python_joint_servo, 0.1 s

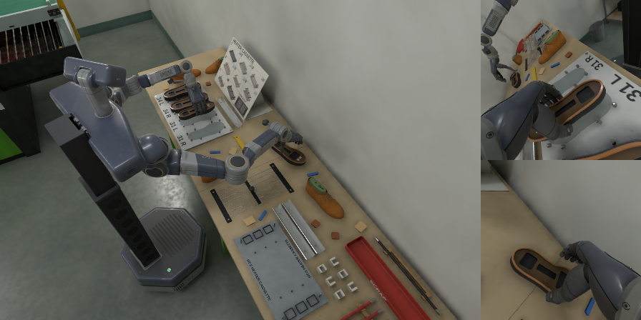R joints 42 83 -96 49 85 -44 6, 696 -351 919, 0 0 -100, 100 4 0, 82, tips 15 -2 124, 21 95 126, 4 95 125, -12 96 122, -27 97 106. L joints 39 69 -71 64 100 -93 -84, 516 174 926, 0 -1 -100, 28 96 -1, 54, tips 15 -13 125, 21 -80 125, 4 -82 125, -13 -83 122, -28 -89 109. Torso joints 587. Base. Camera -151 -968 2129, 40 47 -79, 74 -67 -2
right.servo_j([0.739, 1.451, -1.672, 0.850, 1.481, -0.766, 0.110])
right.gripper.move(0.082)
right.move_thumb(0.015, -0.002, 0.124)
right.move_index(0.021, 0.095, 0.126)
right.move_middle(0.004, 0.095, 0.125)
right.move_ring(-0.012, 0.096, 0.122)
right.move_little(-0.027, 0.097, 0.106)
left.servo_j([0.675, 1.197, -1.241, 1.109, 1.740, -1.616, -1.461])
left.gripper.move(0.054)
left.move_thumb(0.015, -0.013, 0.125)
left.move_index(0.021, -0.080, 0.125)
left.move_middle(0.004, -0.082, 0.125)
left.move_ring(-0.013, -0.083, 0.122)
left.move_little(-0.028, -0.089, 0.109)
torso.move(0.587)
base.move(0.000, 0.000, 0.000)

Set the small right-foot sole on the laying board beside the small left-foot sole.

right.servo_j([0.737, 1.450, -1.675, 0.854, 1.476, -0.765, 0.118])
right.move_middle(0.003, 0.096, 0.125)
right.move_little(-0.028, 0.097, 0.106)
left.servo_j([0.677, 1.199, -1.239, 1.106, 1.741, -1.620, -1.465])
left.gripper.move(0.039)
left.move_thumb(0.015, -0.027, 0.123)
left.move_index(0.020, -0.072, 0.124)
left.move_middle(0.004, -0.079, 0.124)
left.move_ring(-0.013, -0.081, 0.122)
